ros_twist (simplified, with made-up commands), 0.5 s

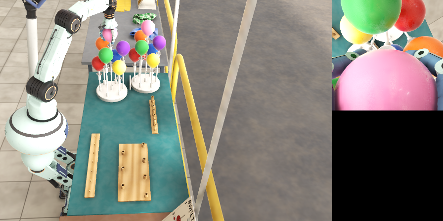R 385 389 432, 0 2 -100, -27 96 2, 55, tips 0 -40 146, 29 15 146, -29 16 146. Base. Camera 161 -1459 1435, 25 72 -65, 96 -26 8

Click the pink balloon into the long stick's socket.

twist: {linear: {x: 0.000, y: 0.000, z: 0.000}, angular: {x: 0.00, y: 0.00, z: 0.00}}
gripper: {position: 0.075}
thumb: {thumb_x: 0.000, thumb_y: -0.009, thumb_z: 0.002}
index: {index_x: 0.018, index_y: 0.013, index_z: 0.003}
middle: {middle_x: -0.017, middle_y: 0.011, middle_z: 0.001}
cmd_vel: {linear: {x: 0.000, y: 0.000}, angular: {z: 0.000}}
